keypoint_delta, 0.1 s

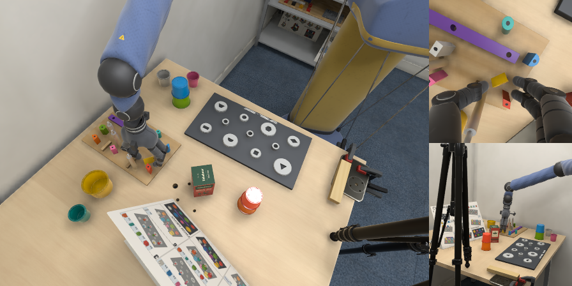R -186 740 352, 1 100 -7, 98 -2 -19, 46, tips 0 -35 176, 15 34 178, -15 34 178. Base. Camera 783, 6 87 49, 100 -7 0

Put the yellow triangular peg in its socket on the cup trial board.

R498502505500499481510497495t500500500i500500500m500500500 B500500500
